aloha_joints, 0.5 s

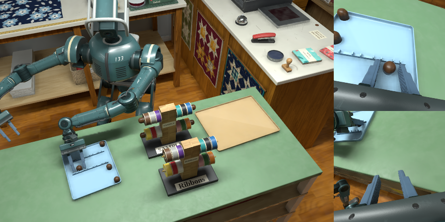R joints 55 61 -39 72 -68 77 -53, 560 -364 59, 36 69 -64, 84 -54 -11, 39. L joints 87 -7 -98 56 -138 90 101, 639 0 19, 64 42 -64, 55 -84 0, 39. Torso joints 240. Base. Camera 1316 560 1219, -67 -14 -73, -20 98 -1
[1.516, -0.127, -1.714, 0.978, -2.404, 1.563, 1.755, 0.35, 0.952, 1.060, -0.674, 1.254, -1.189, 1.348, -0.933, 0.35, 0.240, 0.000, 0.000, 0.000]

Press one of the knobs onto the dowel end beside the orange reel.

[1.519, -0.121, -1.709, 0.986, -2.402, 1.564, 1.759, 0.14, 0.953, 1.060, -0.674, 1.254, -1.189, 1.348, -0.932, 0.35, 0.240, 0.000, 0.000, 0.000]
